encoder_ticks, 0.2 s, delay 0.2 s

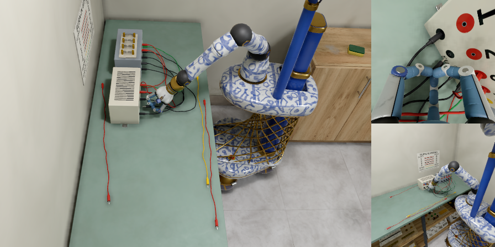R joints -59 43 -31 107 12 2 83, 581 271 40, 60 6 -80, 48 -82 30, 1, tips 0 -9 133, 6 4 130, -7 7 134. Torso joints 487. Base. Camera 438 1528 1397, -2 -65 -76, -100 -6 7
1375,2539,1690,3270,2188,2072,2998,1,0,-9,133,6,4,130,-7,7,134,487,0,0,2048

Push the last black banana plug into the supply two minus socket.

1359,2560,1666,3248,2201,2078,3012,0,0,-4,130,4,3,130,-1,1,129,487,0,0,2048
